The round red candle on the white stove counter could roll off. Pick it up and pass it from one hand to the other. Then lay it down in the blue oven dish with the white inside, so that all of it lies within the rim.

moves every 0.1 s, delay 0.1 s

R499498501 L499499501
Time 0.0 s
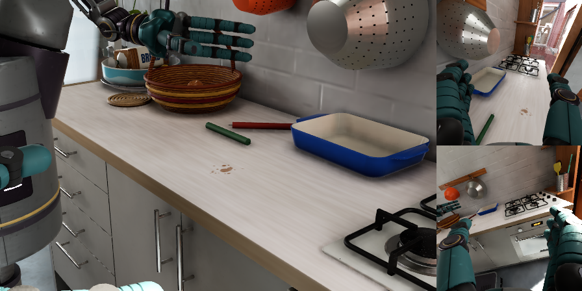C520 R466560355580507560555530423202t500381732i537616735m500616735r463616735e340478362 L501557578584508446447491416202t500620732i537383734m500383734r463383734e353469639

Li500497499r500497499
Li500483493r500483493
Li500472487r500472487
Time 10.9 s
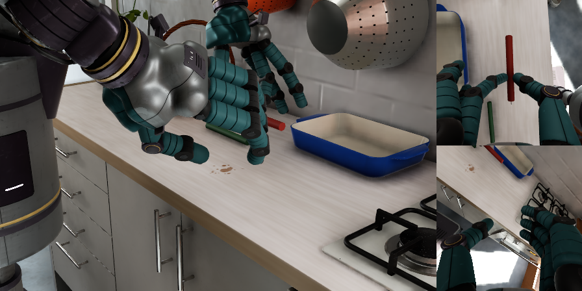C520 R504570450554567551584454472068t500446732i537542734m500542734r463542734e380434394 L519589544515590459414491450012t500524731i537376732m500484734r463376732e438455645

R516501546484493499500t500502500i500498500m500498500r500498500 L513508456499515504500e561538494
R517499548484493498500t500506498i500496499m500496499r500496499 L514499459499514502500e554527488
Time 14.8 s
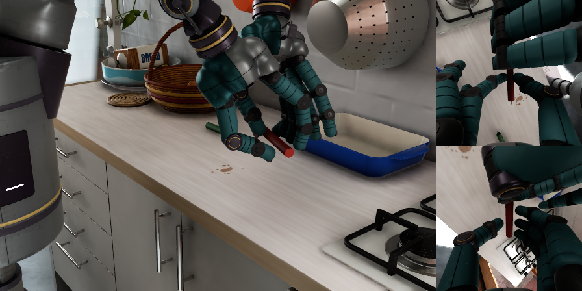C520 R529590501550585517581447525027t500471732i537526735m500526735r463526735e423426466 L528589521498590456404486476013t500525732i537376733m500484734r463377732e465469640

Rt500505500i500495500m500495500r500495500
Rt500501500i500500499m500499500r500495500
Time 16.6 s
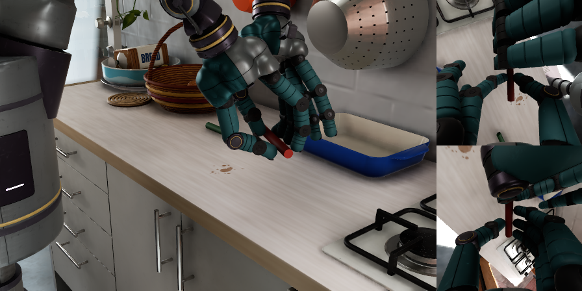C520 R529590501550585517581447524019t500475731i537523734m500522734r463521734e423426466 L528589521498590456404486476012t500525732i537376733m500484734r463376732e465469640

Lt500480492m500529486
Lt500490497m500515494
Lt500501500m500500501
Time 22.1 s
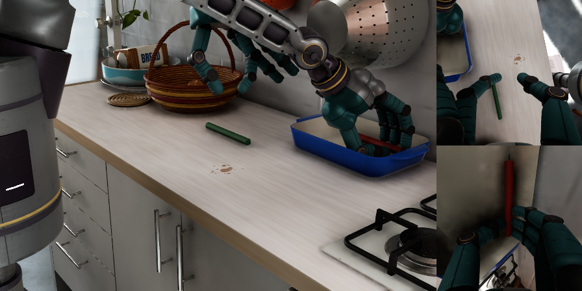C520 R604613558565572524562431537014t500478731i537520734m500520734r463519734e448506509 L507578569515589457410494456041t500536732i537336707m500467735r463336707e398465652

R498499500500500500500t500504499i500497499m500498499r500498499
R499498501t500499500i500501500m500501500r500501500
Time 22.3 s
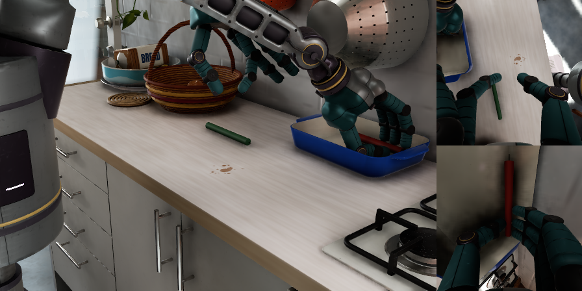C520 R604613558565572524562431537015t500477731i537521734m500520734r463520734e448506509 L507578569515589457410494456041t500536732i537336707m500467735r463336707e398465652

R499498501500500499500t500499500r500501500
R498499500500500499500t500498500i500502500m500502500r500501500
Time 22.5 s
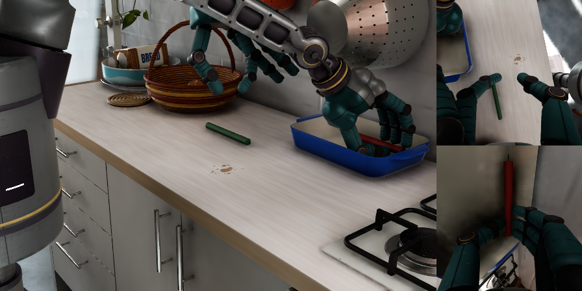C520 R604613558565572524562431537017t500476731i537522735m500522734r463521734e448506509 L507578569515589457410494456041t500536732i537336707m500467735r463336707e398465652

Rt500497500i500502500m500502500r500502500
R498498499t500493500i500507500m500506500r500507500
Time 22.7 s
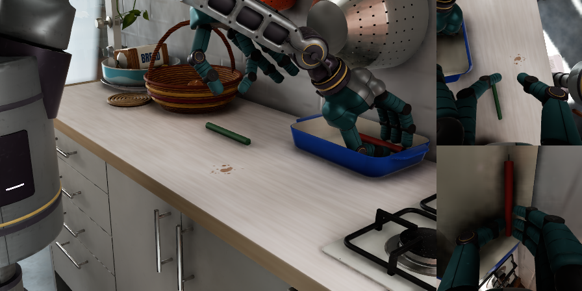C520 R604613558565572524562431537018t500476731i537523735m500523734r463522735e448506509 L507578569515589457410494456041t500536732i537336707m500467735r463336707e398465652

R499497500t500491501m500506500r500508500
R499496500t500489502i500504500r500505500
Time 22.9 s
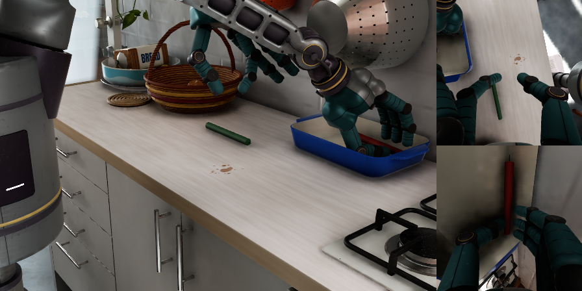C520 R604612558565572525562431537025t500474730i537528735m500527734r463527735e448506509 L507578569515589457410494456041t500536732i537336707m500467735r463336707e398465652

R500494497501499500500t500489502
R502491492502498499500t500490502
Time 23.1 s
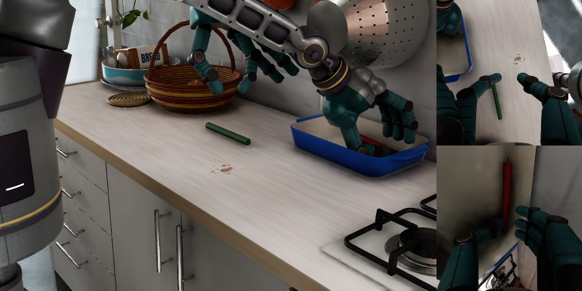C520 R605611558565571525562431537030t500470731i537529735m500529734r463529735e448506508 L507578569515589457410494456041t500536732i537336707m500467735r463336707e398465652

R505487484503497498500t500491502
R506481478505496498500
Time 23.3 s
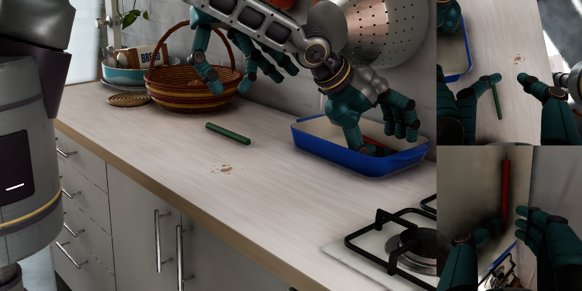C520 R606610556566570527560429537037t500464732i537529735m500529735r463529735e449505504 L507578569515589457410494456041t500536732i537336707m500467735r463336707e398465652

R503472471506495499500t500503500
R497464468505494500500t500506500
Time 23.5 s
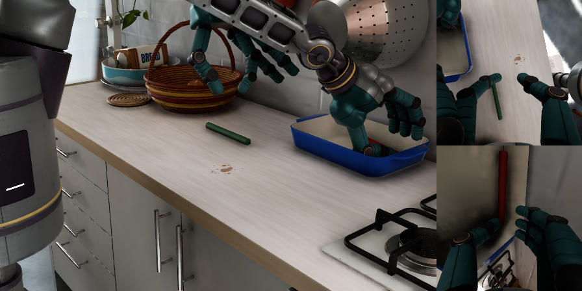C520 R607605550566569531559427536038t500462732i537529735m500529735r463529735e451501496 L507578569515589457410494456041t500536732i537336707m500467735r463336707e398465652

R484462470503496503500
R472466475500499506500 L498498500
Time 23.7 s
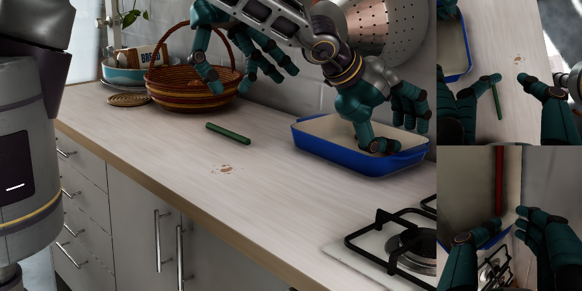C520 R605598544564568535558427536034t500467732i537529735m500529735r463529735e451491486 L507578569515589457410494456041t500536732i537336707m500467735r463336707e398466652

R462472479497501508500
R457479478496502509500
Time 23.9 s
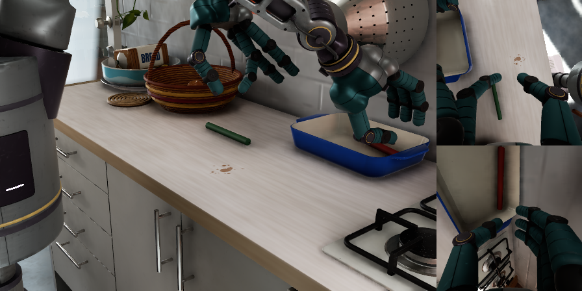C520 R598593540562571533561430537033t500468732i537529735m500529735r463529735e449478483 L507578569515589457410494456041t500536732i537336707m500467735r463336707e398466652

R456485476496503508500
R457489472497502508500
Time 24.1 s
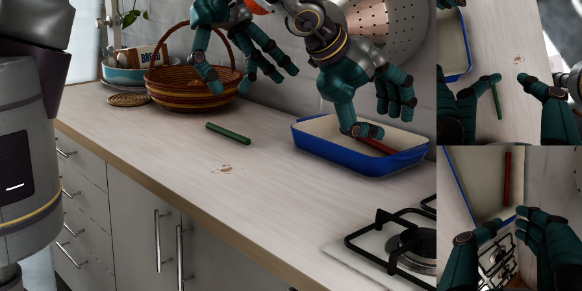C520 R589590534560574530564433537032t500468732i537529735m500529735r463529735e446466481 L507578569515589457410494456041t500536732i537336707m500467735r463336707e398466652

R458490470498501508500
R459489468499501508500
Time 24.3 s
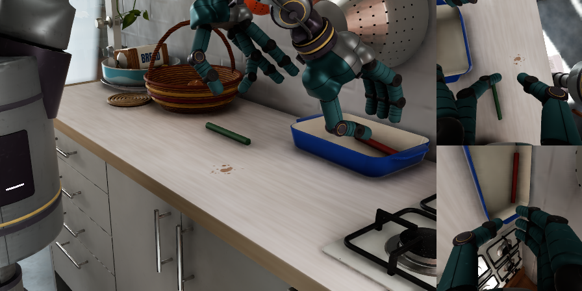C520 R580588528558577528567436537032t500468732i537529735m500529735r463529735e442457477 L507578569515589457410494456041t500536732i537336707m500467735r463336707e398466652

R459486469498501508500
R460484472498501508500
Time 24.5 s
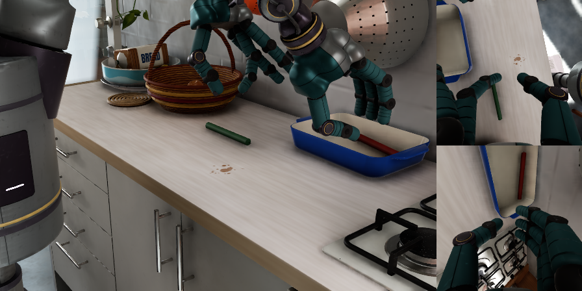C520 R572586521555579527570438536032t500468732i537529735m500529735r463529735e439449473 L507578569515589457410494456041t500536732i537336707m500467735r463336707e398466652

R464483477497502508500
R468487481497502508500
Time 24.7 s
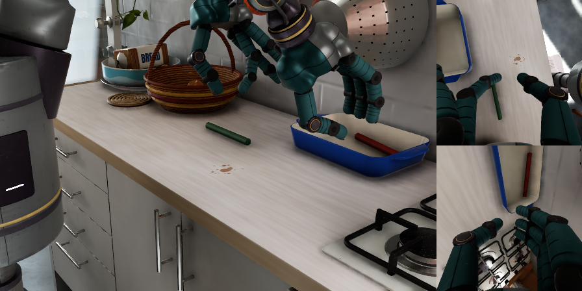C520 R565583516553581525573442536032t500468732i537529735m500529735r463529735e435442471 L507578569515589457410494456041t500536732i537336707m500467735r463336707e398466652

R477490487498501506500
R484494489
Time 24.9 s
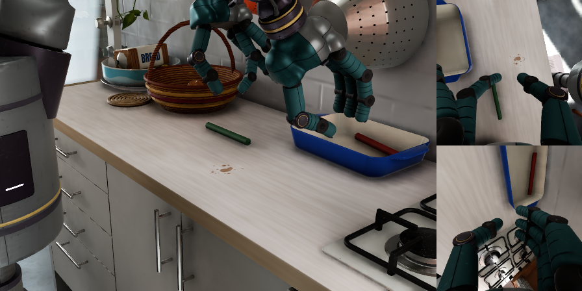C520 R560581513550583524575444536032t500468732i537529735m500529735r463529735e432438471 L507578569515589457410494456041t500536732i537336707m500467735r463336707e398466652

R491497494499500503500
hold
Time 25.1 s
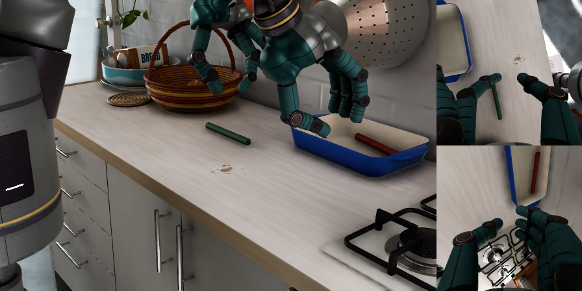C520 R558581511549584523576446536032t500468732i537529735m500529735r463529735e431437470 L507578569515589457410494456041t500536732i537336707m500467735r463336707e398466652

hold
hold
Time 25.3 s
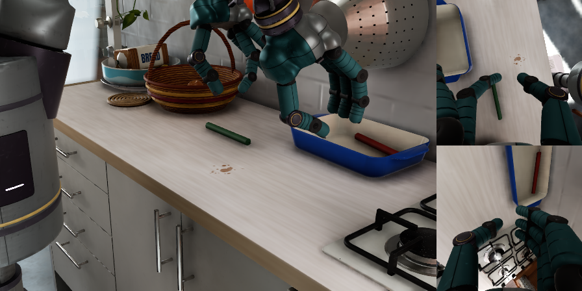C520 R558581511548585523576447536032t500468732i537529735m500529735r463529735e431437471 L507578569515589457410494456041t500536732i537336707m500467735r463336707e398465652

hold
hold
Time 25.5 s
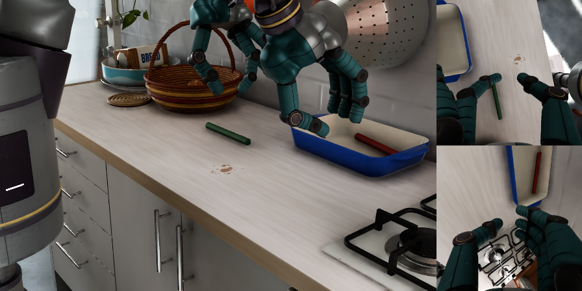C520 R558581512548585523576447536032t500468732i537529735m500529735r463529735e431437471 L507578569515589457410494456041t500536732i537336707m500467735r463336707e398465652

hold
hold
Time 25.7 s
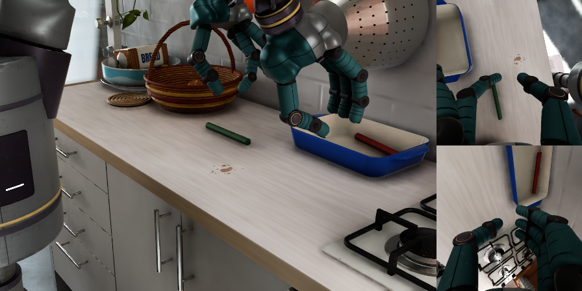C520 R558581511548585523576447536032t500468732i537529735m500529735r463529735e431437471 L507578569515589457410494456041t500536732i537336707m500467735r463336707e398465652

hold
hold
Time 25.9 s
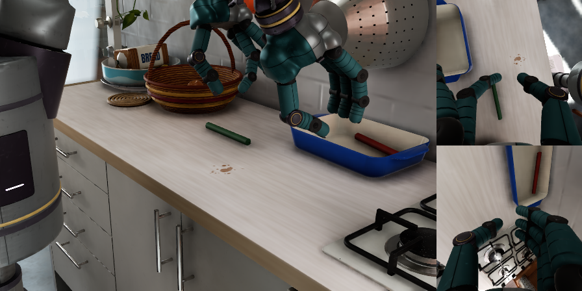C520 R558581511548585523576447536032t500468732i537529735m500529735r463529735e431437471 L507578569515589457410494456041t500536732i537336707m500467735r463336707e398465652

hold
hold
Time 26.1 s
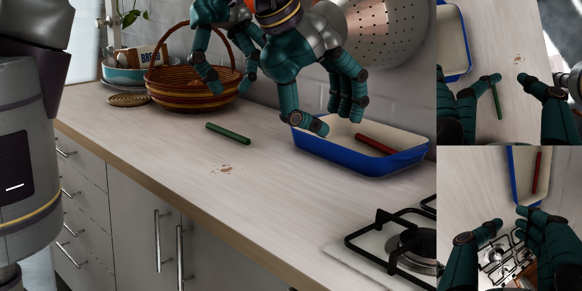C520 R558581512548585523576447536032t500468732i537529735m500529735r463529735e431437471 L507578569515589457410494456041t500536732i537336707m500467735r463336707e398465652

hold
hold
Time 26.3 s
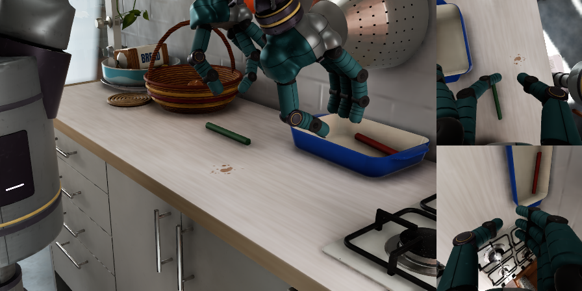C520 R558581511548585523576447536032t500468732i537529735m500529735r463529735e431437471 L507578569515589457410494456041t500536732i537336707m500467735r463336707e398465652

done
